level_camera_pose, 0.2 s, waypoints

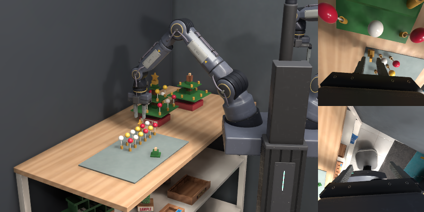R 662 602 2229, 0 100 0, 100 0 -8, 110. L -94 873 2184, 0 100 0, 91 0 -41, 33. Base. Camera 962, 0 35 94, 100 0 0
R666650807500600500600500492110 L476718796500600500591500459033 B500500500

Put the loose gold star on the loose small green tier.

L476725796
